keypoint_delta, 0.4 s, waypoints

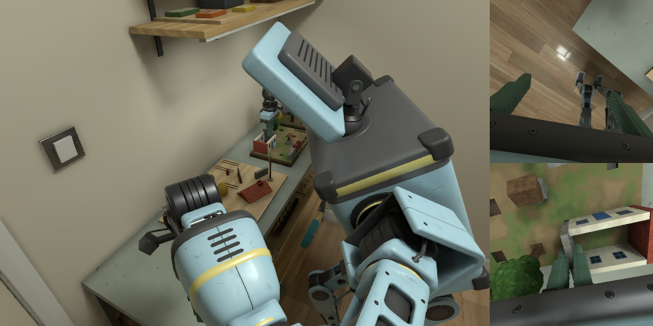R 91 664 1239, 0 100 0, -50 0 -87, 7. L -88 497 332, 1 100 0, 9 0 100, 110. Base. Camera 741, -2 56 83, 100 4 0

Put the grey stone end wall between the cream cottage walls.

R500509500497500493504500505 L501500500499499501499500501 B500500500
